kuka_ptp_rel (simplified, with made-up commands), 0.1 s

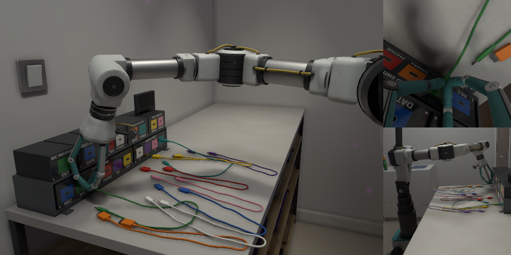R joints 102 23 -93 72 -102 78 139, 735 -32 50, 34 -1 -94, -4 100 -2, 0, tips 0 -11 196, 8 1 199, 1 1 197. Torso joints 247. Base. Camera 199 548 393, 37 -89 -25, -93 -38 -1

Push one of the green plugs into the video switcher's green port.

PTP_REL {A1 -0.08, A2 0.03, A3 -0.03, A4 0.10, A5 -0.08, A6 -0.08, A7 0.09}
GRIP(29.1)
